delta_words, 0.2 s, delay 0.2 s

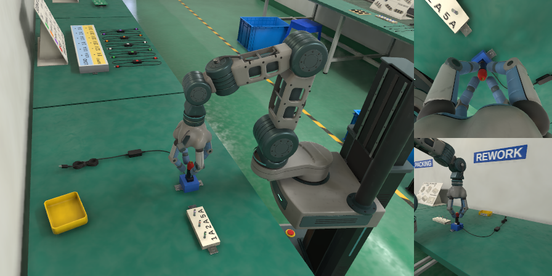R 8 653 762, 0 100 0, -47 0 88, 30, tips 0 -25 157, 24 0 157, 0 25 158, -24 0 157. Base. Camera 1543, 5 58 81, 100 -9 0

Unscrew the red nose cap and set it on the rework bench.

R right 0 cw 56t500500500i501500500m500501500r500500500 B500500500
